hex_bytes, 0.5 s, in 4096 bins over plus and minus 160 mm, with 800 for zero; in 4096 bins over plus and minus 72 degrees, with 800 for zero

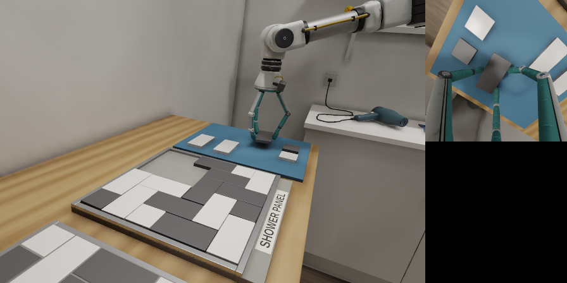R 184 261 786, 2 100 -1, -96 2 28, 62, tips 0 -39 199, 32 19 199, -30 19 200. Base. Camera 303, 3 36 93, 100 -8 0

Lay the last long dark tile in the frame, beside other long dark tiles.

DF4A817BE86D80784EBC3800800800800800800800800800800800800
